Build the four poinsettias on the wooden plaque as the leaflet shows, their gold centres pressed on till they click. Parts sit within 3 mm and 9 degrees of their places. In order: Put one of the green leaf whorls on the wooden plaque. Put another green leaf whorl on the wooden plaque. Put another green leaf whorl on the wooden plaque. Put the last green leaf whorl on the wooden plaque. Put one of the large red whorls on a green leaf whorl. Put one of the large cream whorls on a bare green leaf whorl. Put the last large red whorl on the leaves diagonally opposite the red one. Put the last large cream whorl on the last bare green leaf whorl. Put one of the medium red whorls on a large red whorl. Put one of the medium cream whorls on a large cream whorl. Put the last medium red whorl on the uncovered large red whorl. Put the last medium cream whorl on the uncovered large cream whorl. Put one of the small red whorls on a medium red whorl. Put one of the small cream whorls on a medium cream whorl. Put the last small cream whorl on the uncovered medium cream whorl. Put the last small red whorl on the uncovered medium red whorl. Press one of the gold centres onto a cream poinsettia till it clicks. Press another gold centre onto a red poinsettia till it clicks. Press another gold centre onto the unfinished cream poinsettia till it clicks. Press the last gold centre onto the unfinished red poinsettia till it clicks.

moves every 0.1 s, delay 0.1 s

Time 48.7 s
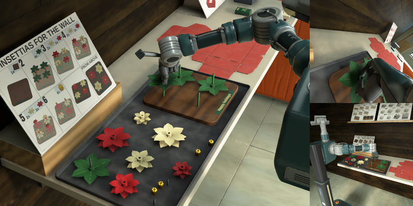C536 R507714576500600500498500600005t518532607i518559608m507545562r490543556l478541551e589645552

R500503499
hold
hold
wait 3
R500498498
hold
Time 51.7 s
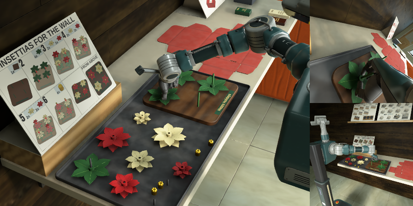C536 R507730576500600500502500600010t517529607i518563608m506545565r490542558l479541553e585651550

R501491499m500500506r500499504l500500503
R500486499m500500506r500500504l500500503
R500481498m500500504r499500503
R500473498r500500502l500500502
R499466496r500500502
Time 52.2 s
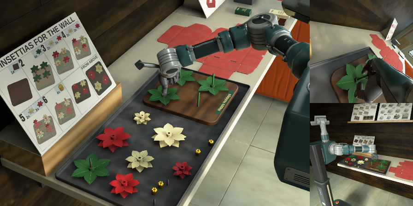C536 R507723576500600500502500600014t517526607i517567608m506544573r490541563l478541557e586649551

R492466485500497500500m500500501
R483472471500493500500r500499501l500499501e490489498
R475483459500488500500r500499501e483491496
R471493453500486500500e479496494
R470499451500485500500l501499501e475502492
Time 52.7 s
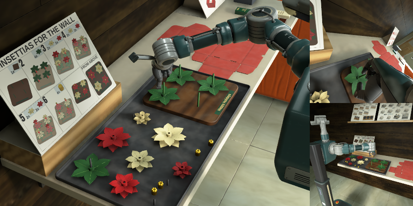C536 R499710564499600500490500599014t517526607i517567608m506544574r490540566l478540558e584643551

R470499451500485500500e475501491
R470500451500485500500e473501489
R470499451500485500500
R470500450500485500500
R470500451500485500500
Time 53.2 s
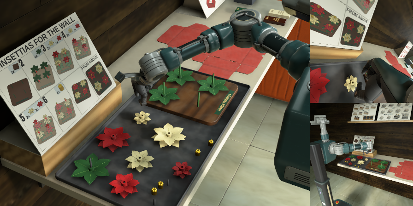C536 R483710539500600500464500593014t517526607i517567608m506544574r490540566l479539559e570644545

R470499451500485500500e471499483
R470499451500485500500
R470499451500485500500
R470501451499485500500
R471503451500485500500e473503476
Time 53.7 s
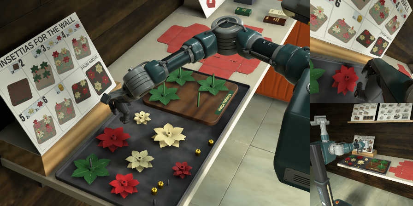C536 R467710514500600500440500580014t517526607i517567608m506544574r490540566l479539559e555645536

R470504451500485501500e472503473
R470507451500485501500e474504472
R472512453500485501500
R476522460500485500500
R481531468500485500500
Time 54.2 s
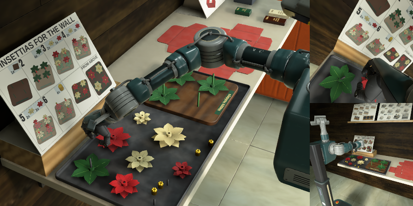C536 R452715489500600500421500561014t517526607i517567608m506544574r490540566l479539559e541647522

R489535482500487501500
R497533493500490501500
R501525500e502512498
R502516500500498501500
R501507500
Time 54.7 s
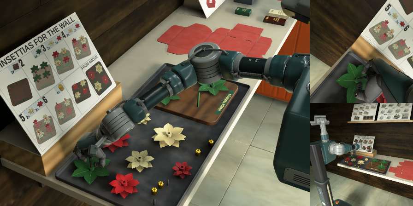C536 R448730483500600500412500547014t517526607i517567608m506544574r490540566l479539559e537657515

hold
hold
hold
R500503498
R500506498500501500500
R500508498
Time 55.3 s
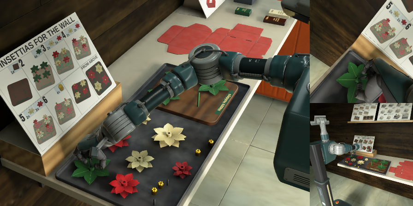C536 R448732483499600500411500546014t517526607i517567608m506544574r490540566l479539559e538658515

R500508499
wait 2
R501501499
hold
Rt500503500i500498500
Rt500505500i500495500
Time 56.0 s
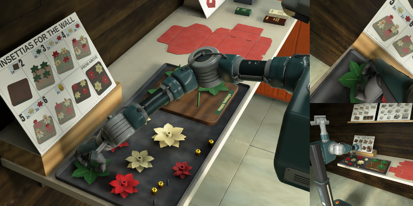C536 R448735483499600500412500547014t517526606i518567607m506544574r490540566l479539559e537660514

hold
Ri500496501
Rt500498500i501496501
Ri501495500
Rt500500499i500499499
